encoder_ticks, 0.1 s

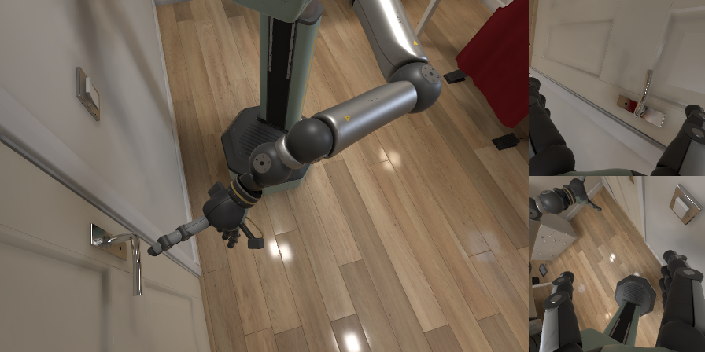R joints 148 40 -93 123 -66 32 -92, 426 -42 1271, 39 38 -84, 27 -92 -29, 126, tips 0 -75 145, 23 74 147, 0 74 147, -23 74 147. L joints 73 49 -65 85 -44 -15 -95, 786 235 1012, 74 -33 -58, 53 -25 81, 126, tips 0 103 125, 23 -102 129, 0 -102 129, -23 -102 129. Torso joints 696. Camera 836 420 1590, -40 -21 -89, -49 87 1
3733,2501,995,3443,1294,2409,1006,126,0,-75,145,23,74,147,0,74,147,-23,74,147,2875,2606,1306,3014,1542,1873,972,126,0,103,125,23,-102,129,0,-102,129,-23,-102,129,696

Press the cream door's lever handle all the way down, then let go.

3732,2501,994,3443,1294,2409,1005,126,0,-75,145,23,74,147,0,74,147,-23,74,147,2889,2551,1295,2942,1551,1877,947,126,0,103,125,23,-103,129,0,-103,129,-23,-103,129,696
